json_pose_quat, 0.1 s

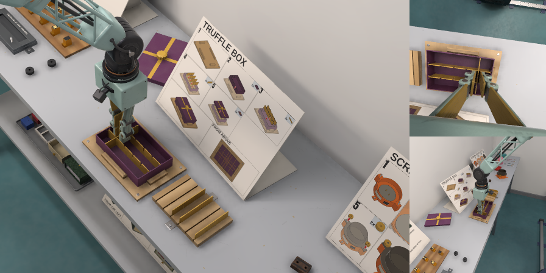R 895 -117 48, 0 0 -100, 1 100 0, 13. Camera 188 -1094 1491, 47 44 -77, 75 -66 8
{"arm": {"position": [0.895, -0.117, 0.048], "rotation": [0.001, -0.006, -1.000, 0.000], "gripper": 0.013}}

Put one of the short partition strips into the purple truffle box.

{"arm": {"rotation": [0.001, -0.004, -1.000, 0.000], "gripper": 0.016}}
